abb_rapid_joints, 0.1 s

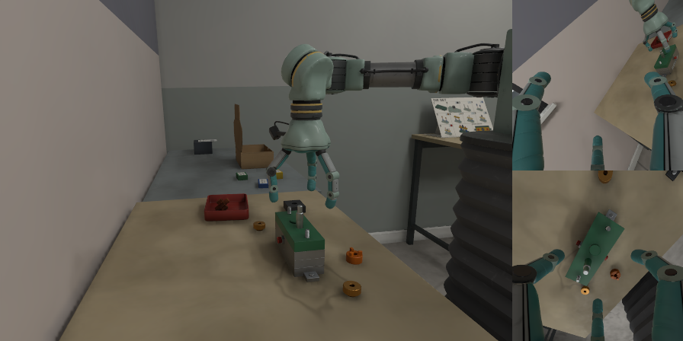R joints 92 33 -91 99 -124 110 32, 508 -152 137, 0 -1 -100, -100 3 0, 109, tips 0 -62 147, 54 31 147, -54 31 147. L joints -20 61 41 138 -97 44 -124, 417 309 325, 79 -61 -11, -61 -76 -21, 142, tips 0 82 147, 71 -41 147, -71 -41 147. Torso joints 422. Base. Camera 725 466 337, -18 -96 -23, -98 19 -2
T_ROB_R: MoveAbsJ [91.6,33.3,-90.9,98.8,-124.3,109.6,32.0], vmax, fine, tool0;
T_ROB_R: g_MoveTo 108.8;
T_ROB_R: Set_thumb [0.0,-62.2,146.9];
T_ROB_R: Set_index [53.8,31.4,146.6];
T_ROB_R: Set_middle [-54.2,31.3,147.0];
T_ROB_L: MoveAbsJ [-20.4,61.2,41.2,137.6,-96.6,44.3,-124.0], vmax, fine, tool0;
T_ROB_L: g_MoveTo 142.1;
T_ROB_L: Set_thumb [0.0,82.0,146.6];
T_ROB_L: Set_index [71.1,-41.1,146.5];
T_ROB_L: Set_middle [-71.1,-41.0,146.5];
Set_torso [422.3];
Set_base [0.0,0.0,0.0];

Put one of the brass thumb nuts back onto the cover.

T_ROB_R: MoveAbsJ [92.4,33.1,-90.9,98.7,-123.9,110.1,31.4], vmax, fine, tool0;
T_ROB_R: g_MoveTo 97.6;
T_ROB_R: Set_thumb [0.0,-53.2,146.9];
T_ROB_R: Set_index [46.8,27.4,146.6];
T_ROB_R: Set_middle [-48.2,27.3,147.0];
T_ROB_L: MoveAbsJ [-20.4,61.2,41.3,137.6,-96.5,44.4,-124.1], vmax, fine, tool0;
Set_base [0.1,0.1,0.0];
